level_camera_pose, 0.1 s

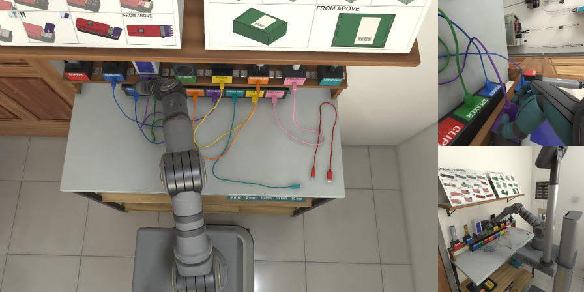R -231 1013 523, 1 76 64, -100 3 -1, 17, tips 15 19 91, 14 59 91, 6 37 57. Base. Camera 1145, 0 96 29, 100 0 0
R442753381501576564400503499017t500500500i500500500m500500500 B500500500

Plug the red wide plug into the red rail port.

R442753381501576565400503499018t500500499i500501500m500500504
